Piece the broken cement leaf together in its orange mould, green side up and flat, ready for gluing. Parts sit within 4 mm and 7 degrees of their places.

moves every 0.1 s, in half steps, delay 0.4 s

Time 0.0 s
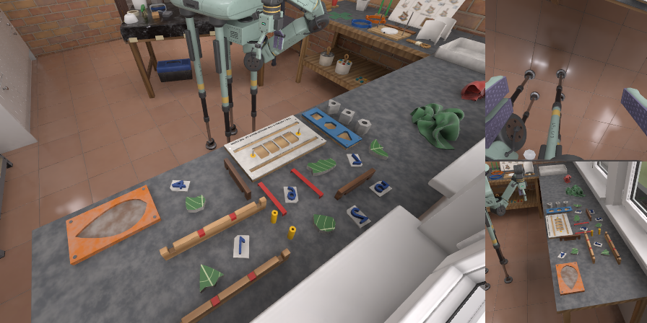C549 R527599489500600500432500427120e586582541

hold
B501499500
B504496498
B507491496
B511486494
B514482493
B518478491
B521474490
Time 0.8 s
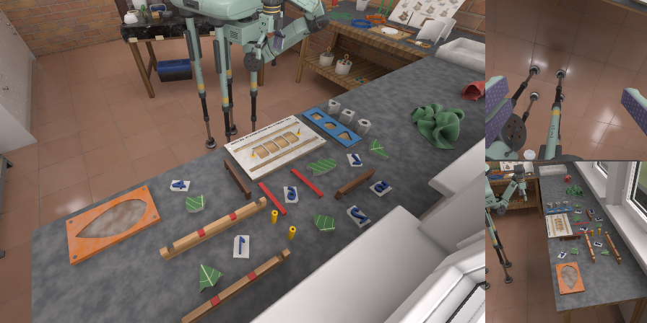C549 R527599488500600500432500427120e586582540

B523471488
B526468487
B528465486
B531462485
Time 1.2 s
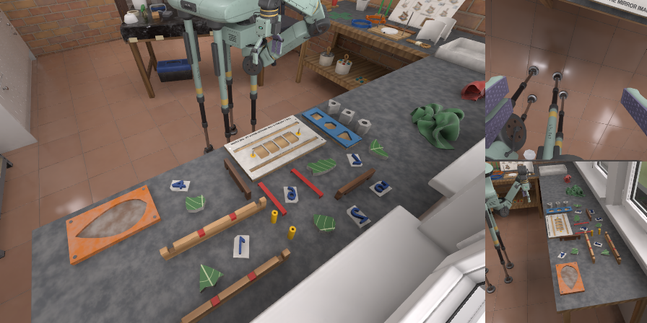C549 R523599475500600500430500429120e584582528

B532461484
B533458482
B534457482
B535456482
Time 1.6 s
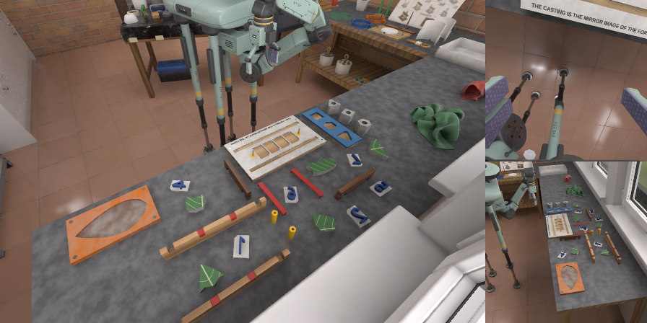C549 R517599458500600500427500431120e579582506

B535456482
B535456482
B535456482
B534458483
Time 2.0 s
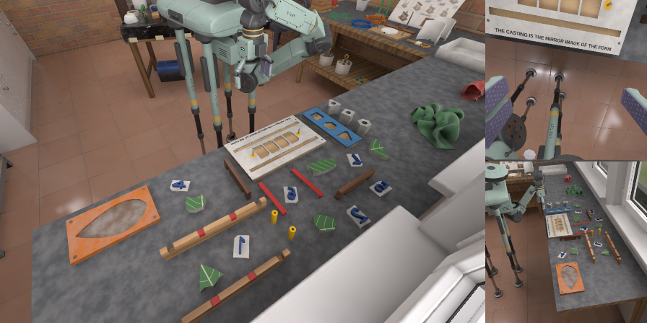C549 R508599433500600500424500435120e572582478

B532460484
B530462485
B529464485
B527467486
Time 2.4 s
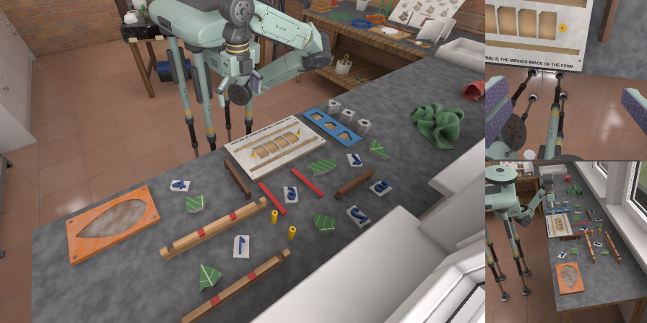C549 R496599406500600500420500440120e563582448

B524470488
B522472489
B519476490
B516481492
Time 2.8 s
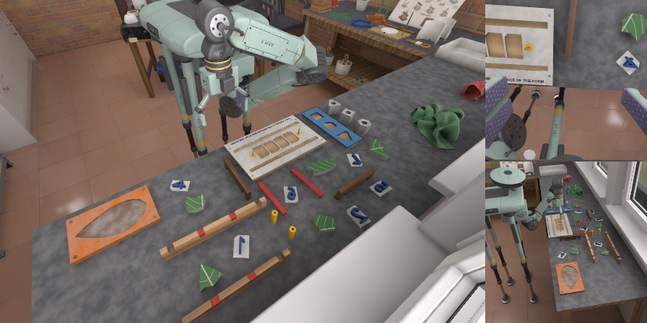C549 R483599381500600500417500444120e554582422

B512485494
B509489495
B505494497
hold
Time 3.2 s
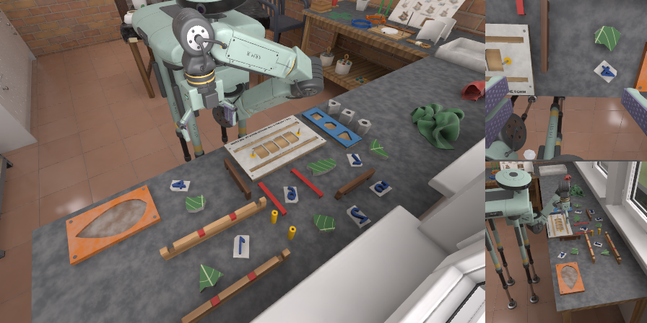C549 R475599367500600500415500447120e546582404

hold
R503500500500498500465
R509504496500492500500
R520508490500484500500
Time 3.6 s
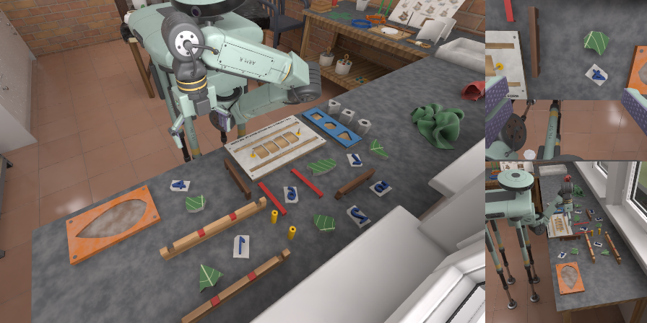C549 R472599361500600500415500448120e543582396

R545516480500466500500
R568524471500452500500
R588530461500442500500
R599534456500438500500
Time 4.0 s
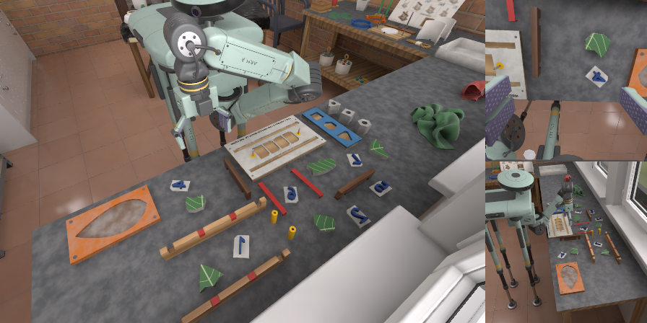C549 R473600361500600500417500444113e543582397

R602536457500438500500e529512551
R605536457499438498500
R605534454499438498500
R603534455499438498500
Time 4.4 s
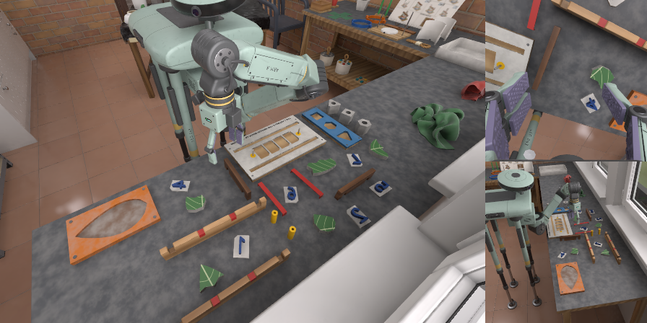C549 R489605354500600500443500418085e550585404

R603536455499438498500
R601534455499440498500
R602536454499438498500
R603538455499436498500
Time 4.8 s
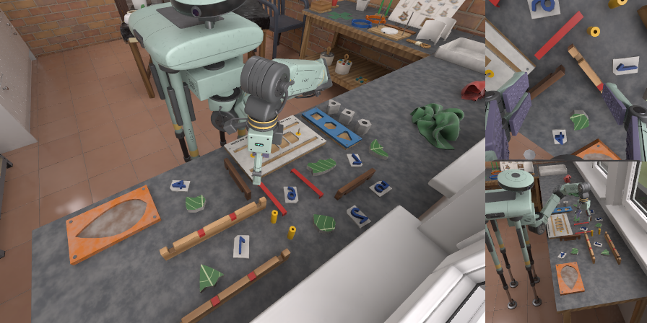C549 R512613344500600501487501401085e555588414

R599544456499440498500
R596556456499440498500
R578566464499448498500
R557572474498456497500
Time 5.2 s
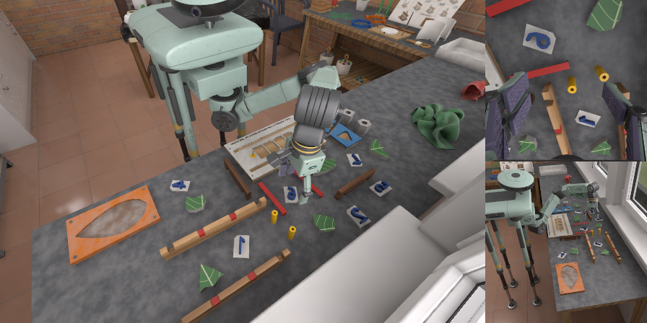C549 R534621334499600501534501406085e557590416

R533570484498472497500
R511558492499490498500
R502538496
R499522498
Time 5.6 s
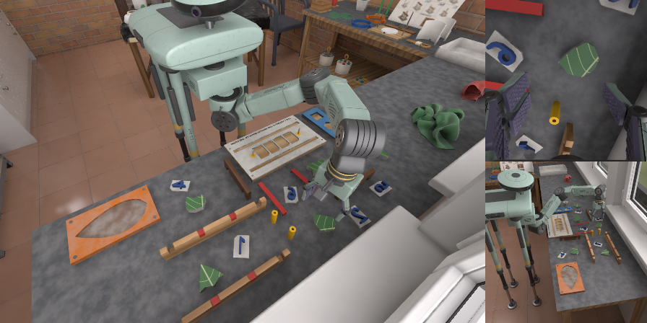C549 R554634326499600501570501428085e559594413

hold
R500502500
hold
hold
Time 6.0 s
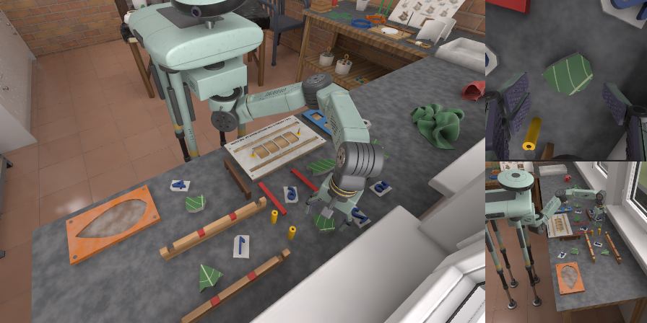C549 R556645325500600501576500434085e561599413

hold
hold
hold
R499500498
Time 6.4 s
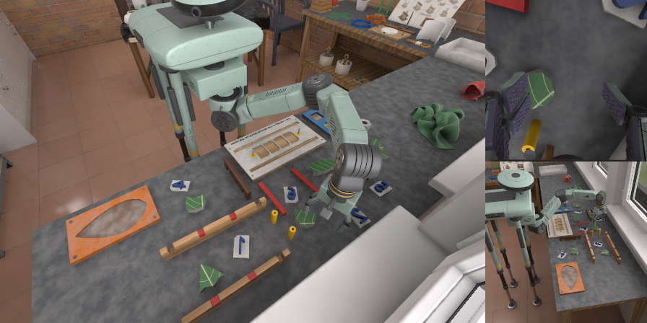C549 R556646325500600500575500434085e562600413

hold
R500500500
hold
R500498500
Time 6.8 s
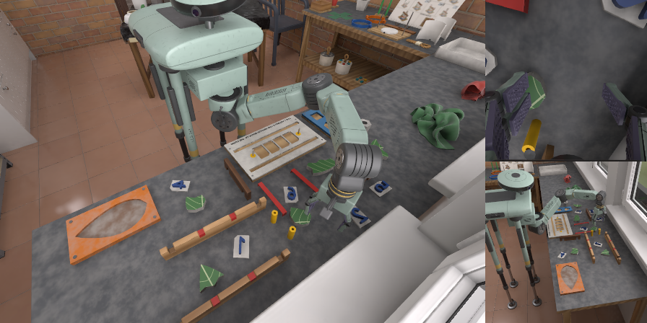C549 R556646325500600500575500434085e562600413

R500490500
R500476500e493484500
R500460500500498500500e489476498
R498450501500494500480e488478497
R496462501500476500500e497498495
R491476501500456500500e500504497
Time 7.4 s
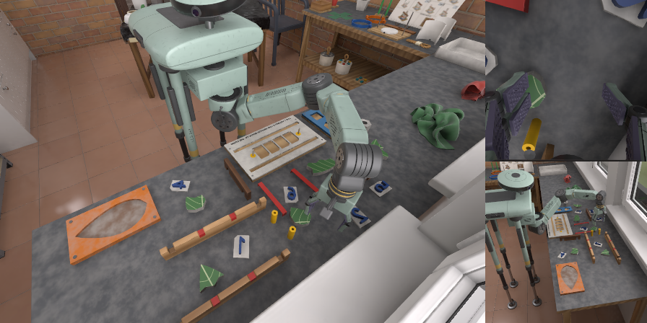C549 R556645324500600500575500434085e562599413

R486490505500438500500
R483496507500424500500e497494507
R481500508500416500500e502500506
R480502507500416500500e500498507
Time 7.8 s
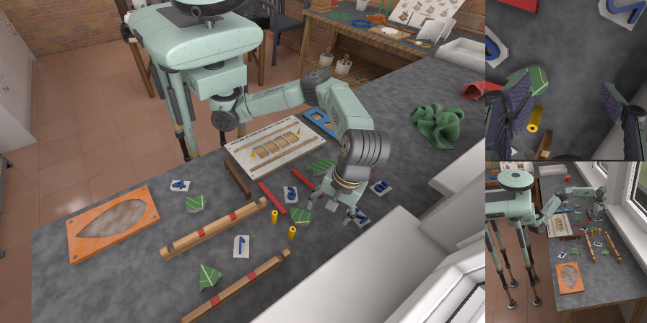C549 R556636325500600500581500441077e560596412

R479500508500414500500e503502505
R480500510501414502500e500498507
R481500508500414503500e503504505
R479500508500414500500e502502506
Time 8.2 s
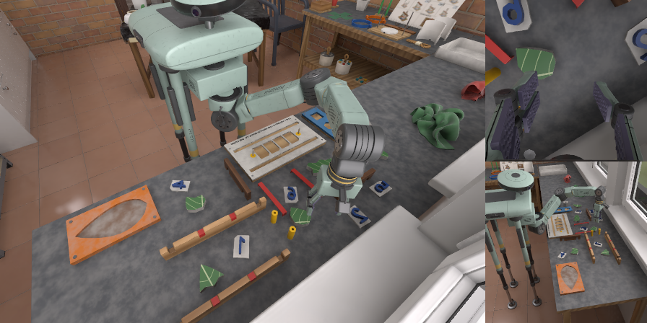C549 R553635326500600500598500483065e560595413

R479500508500414500500e501498504
R481500508500418500500e502502503
R485500506500428500500e501498504
R491502504500442500500e501502502
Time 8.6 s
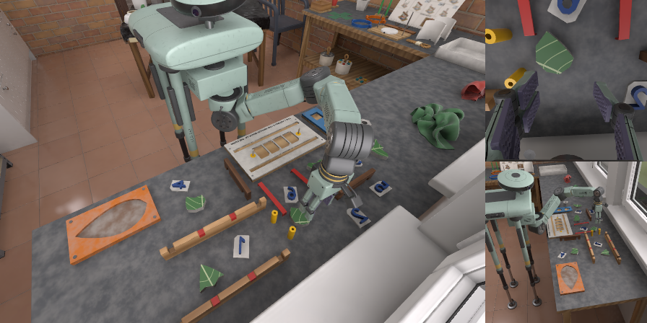C549 R548635328500600500585500553065e560595415

R494510502500466500500e506514498
R498520501501484502500e511524495
R498522501e510520497
R500518500
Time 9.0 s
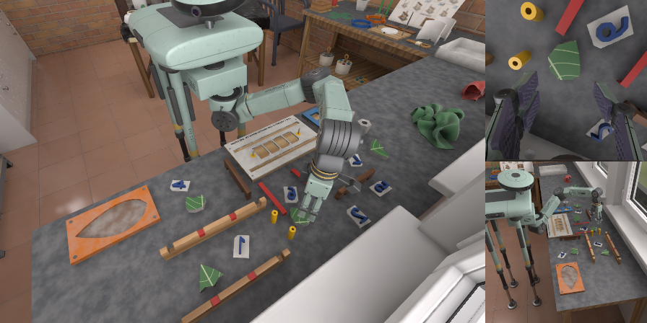C549 R544635329500600500540500592065e560595416

R500512500
R500504500
hold
hold
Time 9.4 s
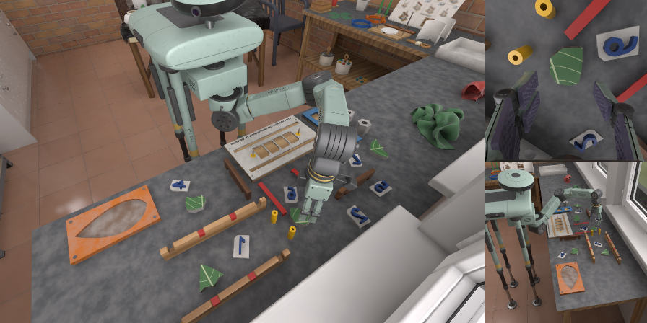C549 R543637330500600500524500597065e562598416

R500506500
R500514500
R500528500
R500540500
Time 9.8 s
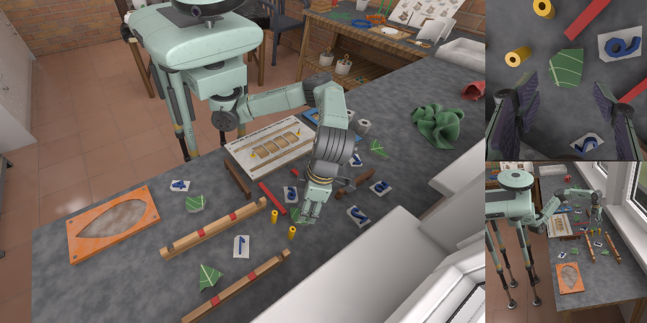C549 R543639330500600500524500597065e562599416

R500544500
R500542500
R500532500
R500518500
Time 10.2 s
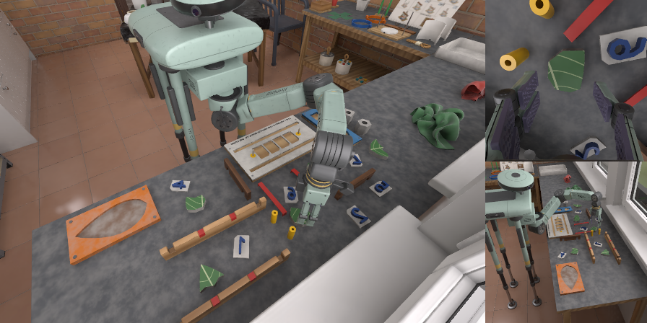C549 R543644330500600500524500597065e563600416

R500508500
hold
hold
R500500500500500500473
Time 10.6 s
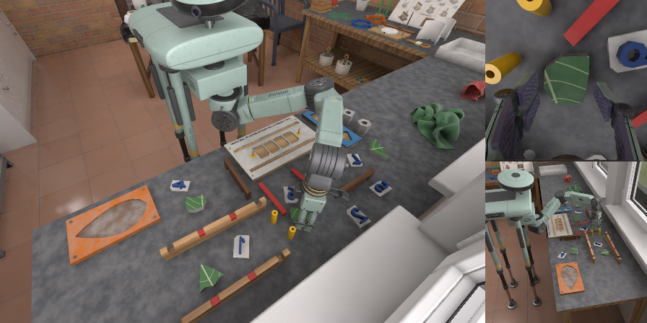C549 R543652330500600500524500597065e565604416

hold
hold
hold
hold
hold
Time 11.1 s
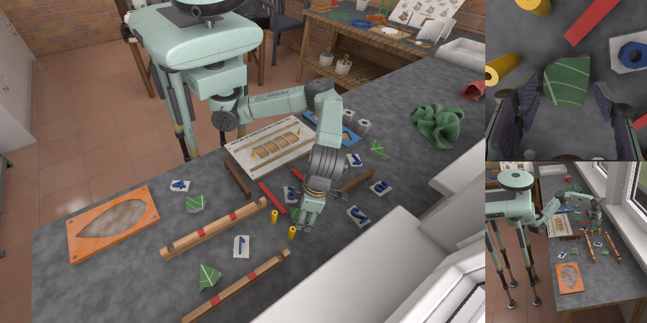C549 R543652330500600500524500597065e565605416

hold
hold
R500490500
R500474500
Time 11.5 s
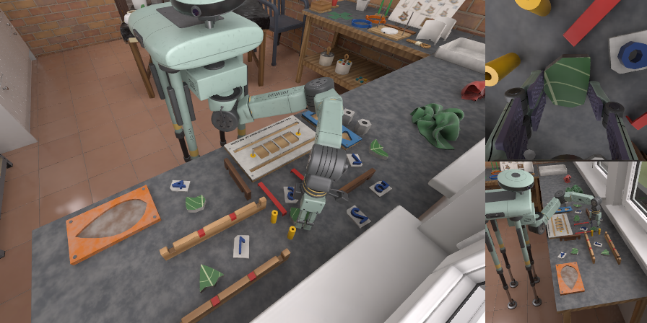C549 R543652330500600500524500597051e565605416

R500448500
R497430500
R489422498499508498500
R474428499500518500500
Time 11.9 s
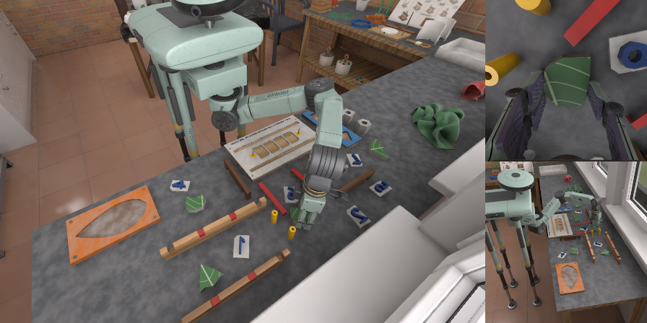C549 R543652330500600500524500597050e565604416

R446450497500534500500
R416474496500548500500
R393490495502558499500
R382498494500562500500e483506446
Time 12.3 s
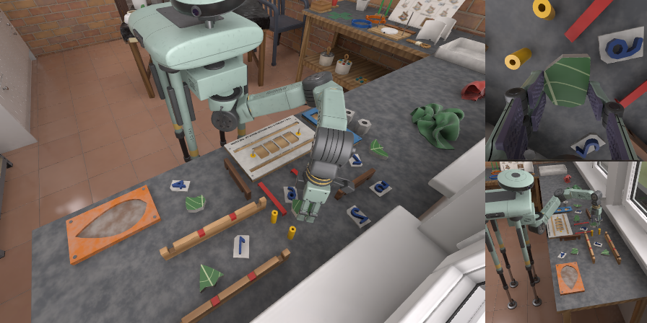C549 R542638330500600500526500596050e562598416

R372500493500564500500e479510436
R372500493501562502500
R372500493501562502500
R372500493500564503500
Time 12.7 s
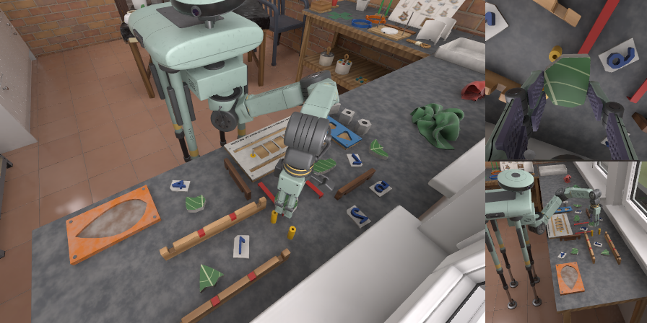C549 R525631329501600500557500582050e558595409

R372500493498564501500
R372500493500564500500
R372500493500564500500
R374500492500562503500
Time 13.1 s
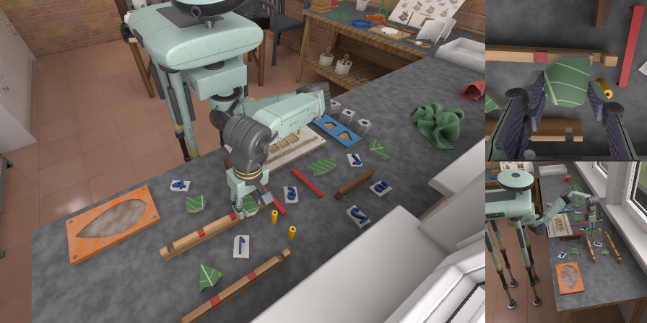C549 R497631328501600500589499546050e552596394

R377498493500560503500
R372498493500564500500
R372500493500564500500e403512437
R375500494498562501500e399516445
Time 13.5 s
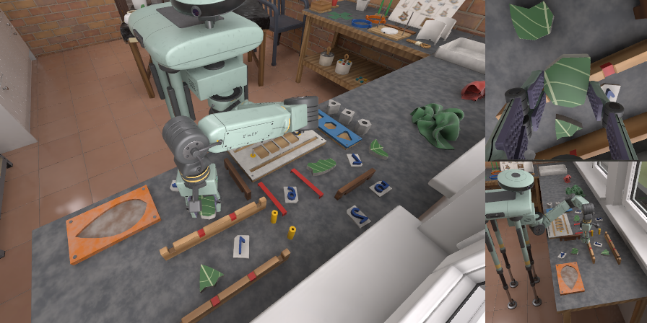C549 R469631326501600500600499499050e538596378

R372500493500562503500
R375500494498562501500
R377508493498562501500
R378518491498562501500
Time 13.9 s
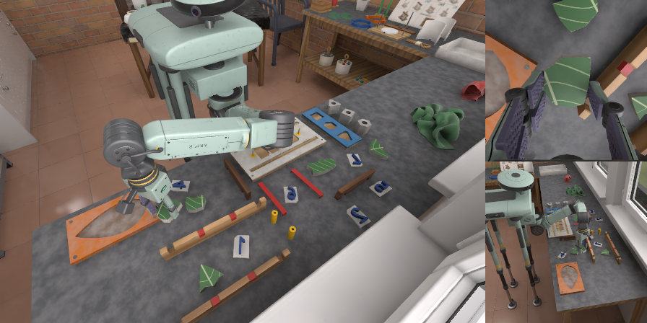C549 R441631325501600500588499453050e518597363

R394536493498558501500
R419548494498548501500
R449554495500532503500
R478550496500516503500
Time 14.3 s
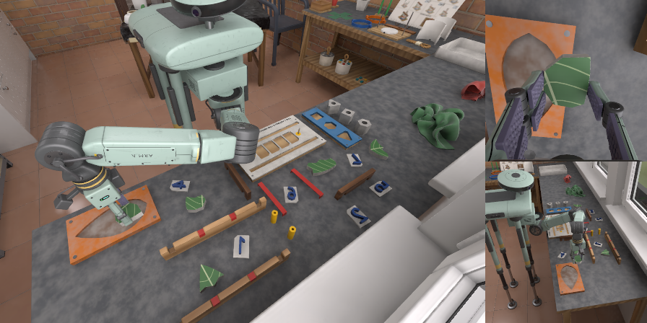C549 R414631324501600500556500417050e493600355

R496536498
R502522499500500500500
hold
hold
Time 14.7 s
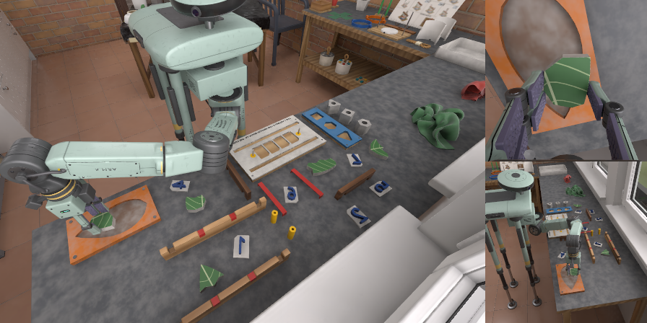C549 R396639323501600500525500403050e476605352

hold
R500502500
R498506501
R498510504
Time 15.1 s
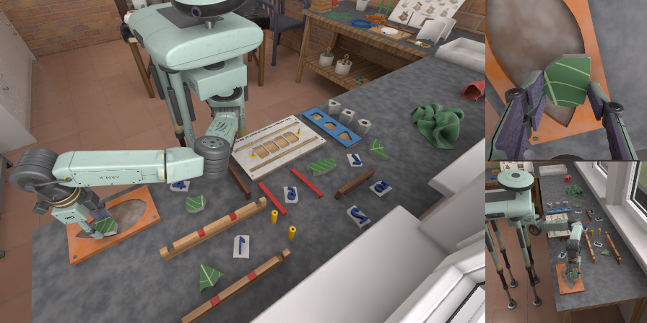C549 R394647323500600500521500402050e477608351

R498510504
R500508500
R500508497
R502508499
R502508499
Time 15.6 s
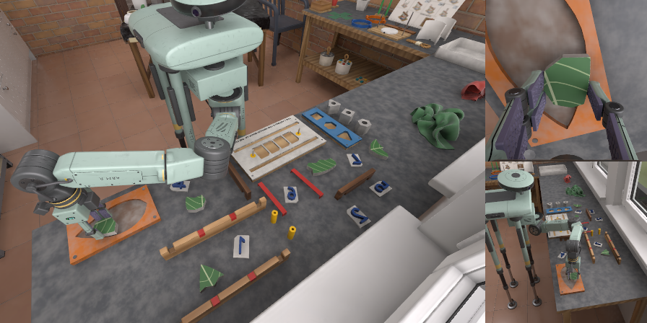C549 R394648323500600500521500402050e477609350

R502506499
R500506500
R500508500
R500500500
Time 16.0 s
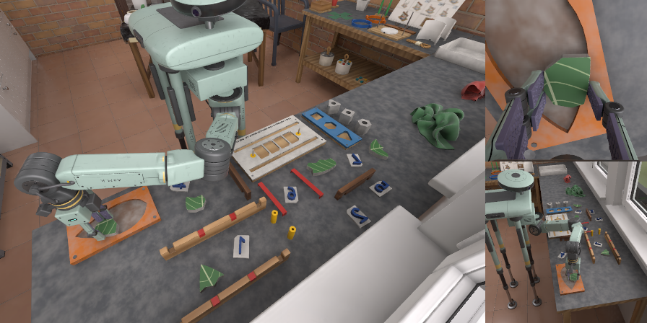C549 R394650323500600500521500402050e478610350

hold
hold
hold
hold
hold
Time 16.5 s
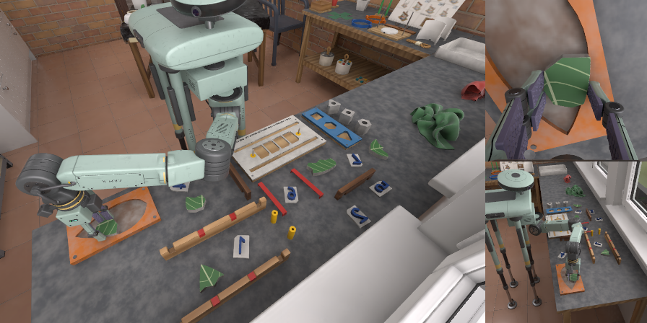C549 R394650323500600500521500402050e478610350

R499500498500500500510
hold
hold
hold
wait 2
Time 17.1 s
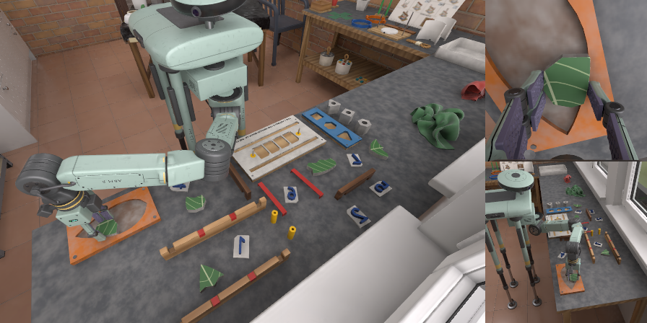C549 R394650323500600500521500402051e478610350

hold
hold
R501500502
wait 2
R500490500
R500476500
R501454502500502500500
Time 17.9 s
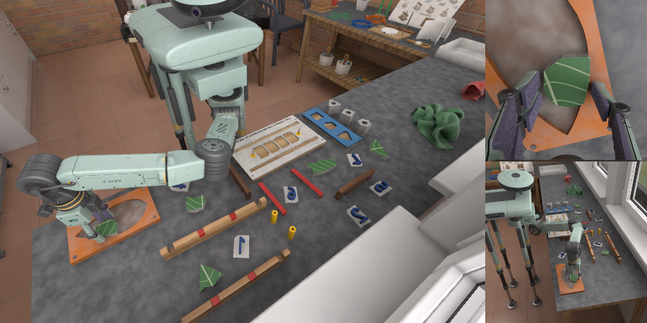C549 R394650323500600500521500402060e478610350

R507436503500506500518
R526440509500522500500
R549456514500540500500
R578476523500558500500
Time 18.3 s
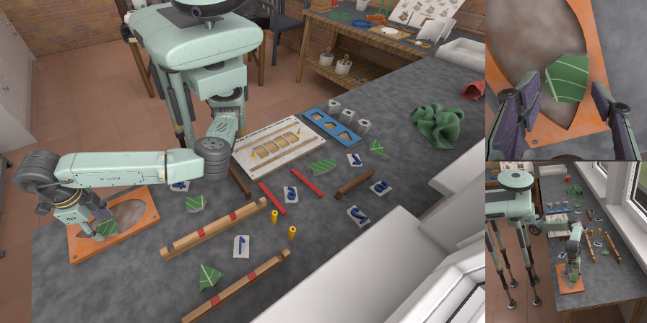C549 R394648323500600500521500402060e477609350

R599490532500570500500
R612500536502574499500e615498516
R617502536502576499500e617496526
R620500537502578499500e618494538
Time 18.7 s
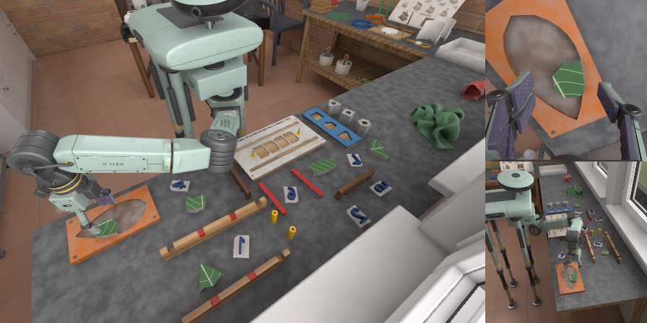C549 R400636325500600500505500400075e481604352

R617502536502576499500e611506541
R616502538502574499500e606502552
R612506536502574499500e603494564
R597516532500570497500e585504557
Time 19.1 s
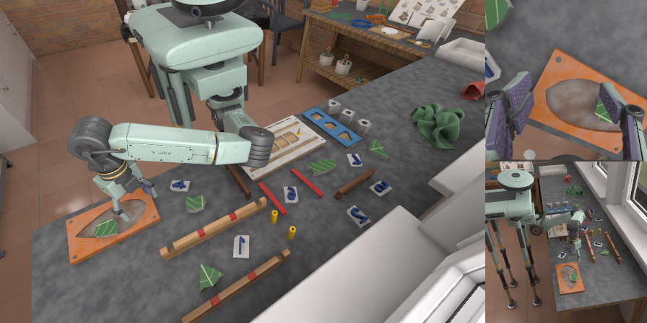C549 R427635333499600499445499417078e506604355

R571530523500556497500e565510547
R544546513503536498500e544512530
R519548506502516499500
R506538501502506499500
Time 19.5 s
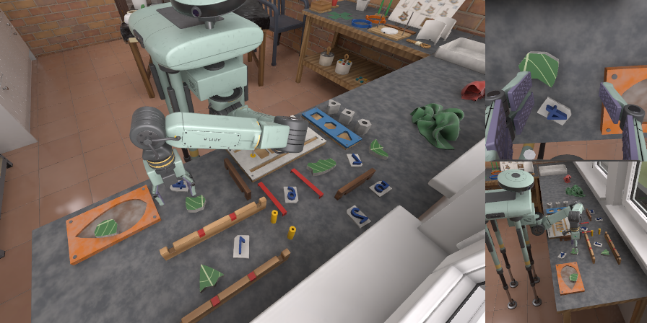C549 R449635340499600499412499453078e531604367

R500524500
R498510501
hold
R500500500
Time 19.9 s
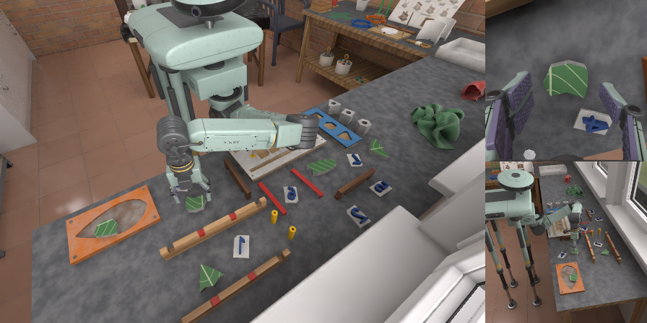C549 R459645344500600499402500481078e541607374

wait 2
R500502500
R502506499
R502514499
R501518502
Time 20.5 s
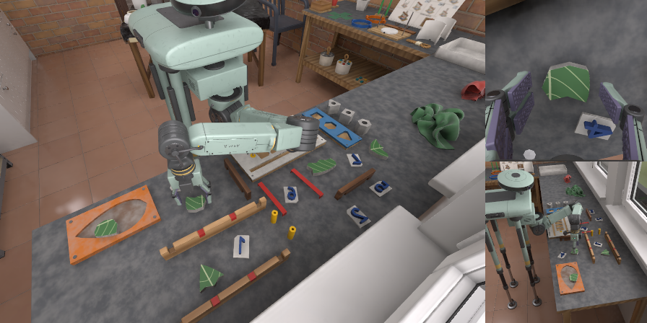C549 R459647344500600500402500481078e541609373

R501522502
R500520500
R500514500
R500508500
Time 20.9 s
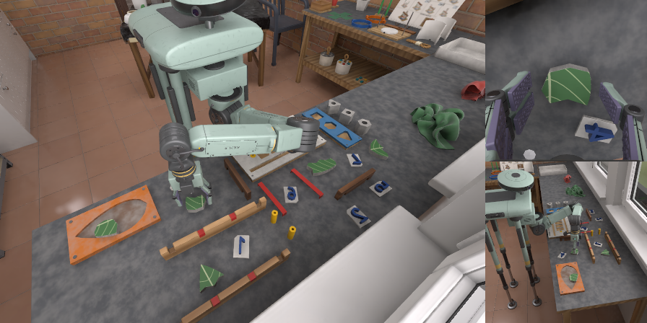C549 R459649343500600500402500481078e542610373

R500504500
hold
hold
R500500500500500500473
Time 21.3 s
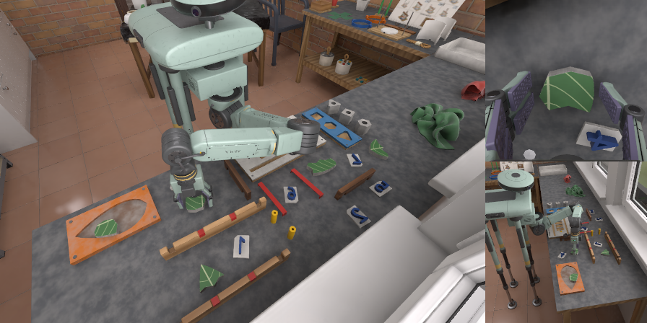C549 R459653344500600500402500481078e542612373

hold
hold
hold
hold
hold
